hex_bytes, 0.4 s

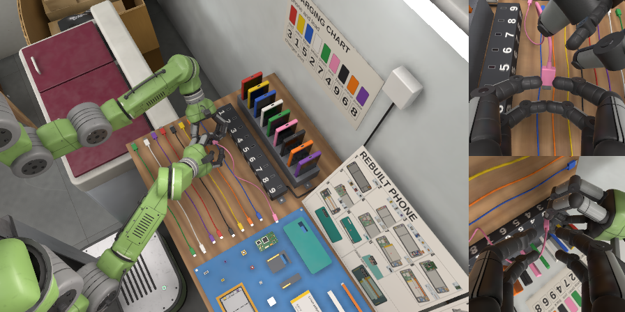R -80 1019 499, 37 60 70, -37 -60 71, 24, tips 18 -20 147, 18 20 147, -18 20 147, -18 -20 147. L -86 1082 547, 32 77 -56, -87 0 -49, 11, tips 18 14 131, 18 -14 131, -18 -6 130, -18 6 130. Base. Camera 1172, -1 91 42, 100 2 0

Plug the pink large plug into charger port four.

80D7FD9748237C580ECFC8008008008008008008008008008008008008007FC800800800800FFF800800800800800800800800800800800800800800800
